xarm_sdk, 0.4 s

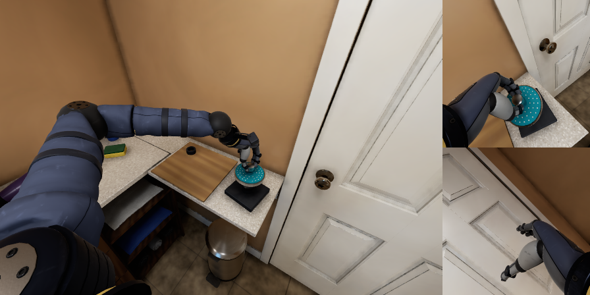R 518 -396 474, 98 22 2, 21 -96 18, 96, tips 15 -12 123, 21 106 124, 4 106 125, -13 107 122, -28 104 102. L 572 219 151, -5 -19 -98, -98 19 1, 21, tips 14 -30 124, 24 -65 125, 7 -66 125, -10 -43 56, -22 -42 51. Base. Head 33 38. Camera 122 48 597, 66 43 -61, 55 -84 0
right.set_servo_cartesian([518.4, -396.3, 473.6, 84.1, -79.8, 108.6])
right.set_gripper_position(850)
right.move_thumb(14.9, -12.0, 123.1)
right.move_index(21.1, 105.7, 124.2)
right.move_middle(3.9, 106.3, 125.3)
right.move_ring(-12.6, 106.7, 121.6)
right.move_little(-28.1, 104.4, 102.2)
left.set_servo_cartesian([572.3, 219.4, 150.7, 179.5, -11.4, -101.0])
left.set_gripper_position(183)
left.move_thumb(14.3, -29.6, 124.1)
left.move_index(24.1, -64.8, 124.7)
left.move_middle(6.6, -65.7, 125.0)
left.move_ring(-10.5, -42.6, 55.9)
left.move_little(-21.9, -41.7, 50.7)
base.move(0.0, 0.0, 0.0)
head.move(33.1, 37.8)

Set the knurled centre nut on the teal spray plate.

right.set_servo_cartesian([518.6, -396.8, 473.7, 84.0, -79.8, 108.6])
left.set_servo_cartesian([572.6, 218.8, 148.6, 179.9, -11.9, -132.8])
left.set_gripper_position(51)
left.move_thumb(14.8, -42.4, 120.8)
left.move_index(23.2, -59.6, 123.2)
left.move_middle(6.4, -58.7, 123.0)
left.move_ring(-10.3, -42.5, 55.9)
left.move_little(-21.4, -41.7, 50.6)
base.move(-0.1, 0.0, 0.0)
